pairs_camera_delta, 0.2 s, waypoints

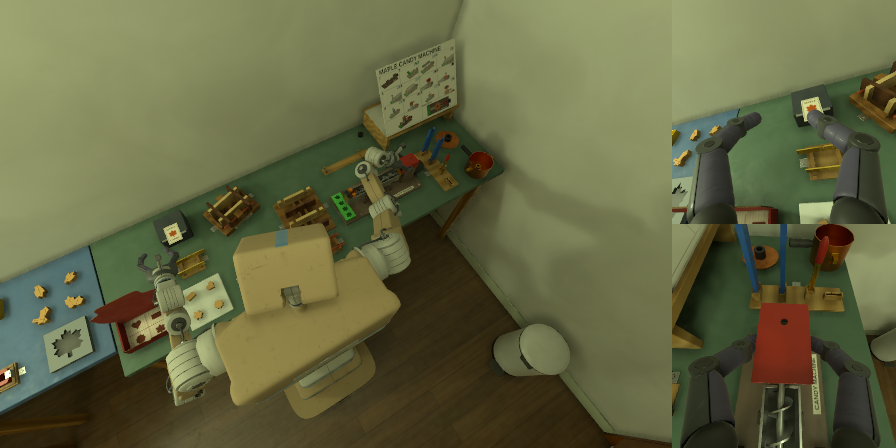R 310 -272 1453, 66 -5 75, 50 78 -38, 49, tips 0 -34 145, 0 32 146. L -619 101 1133, -55 -51 66, 83 -30 47, 51, tips 0 34 145, 0 -33 146. Base. Camera 1303, 1 -45 -89

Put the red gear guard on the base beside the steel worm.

R: position x=+0 y=+2 z=+3 grip=-15 thumb thumb_x=+0 thumb_y=+33 thumb_z=-13 index index_x=+0 index_y=-47 index_z=-23 | L: position x=+0 y=+0 z=+0 grip=+1 thumb thumb_x=+0 thumb_y=+0 thumb_z=+0 index index_x=+0 index_y=+0 index_z=+0 | base forward=+0 left=+0 turn_left=+0.0
